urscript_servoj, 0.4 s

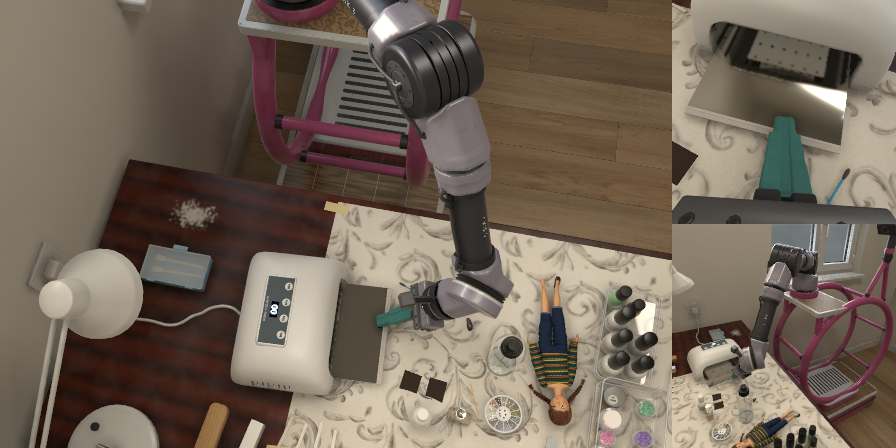R joints -44 75 -7 74 163 -67 161, 774 176 773, 17 -63 -75, -97 -26 0, 0. Camera 1077 250 2098, -33 -14 -93, -22 97 -7
servoj([-0.7678, 1.3095, -0.1265, 1.2886, 2.8391, -1.1658, 2.8106])
rq_move(255)

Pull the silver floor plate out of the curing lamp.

servoj([-0.7714, 1.3026, -0.1243, 1.2970, 2.8278, -1.1552, 2.8029])
